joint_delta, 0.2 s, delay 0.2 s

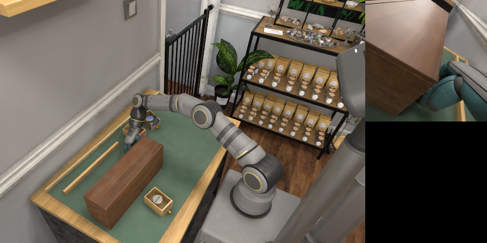R joints 21 65 19 51 18 78 -90, 559 -10 65, -24 1 -97, 22 98 -4, 8, tips 13 29 104, 18 52 105, 4 49 104. Torso joints 481. Base. Camera 98 594 939, 29 -68 -68, -89 -45 7

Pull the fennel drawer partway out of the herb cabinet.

R484544501412497513498492t501503499i500496499m500499500 B500500500
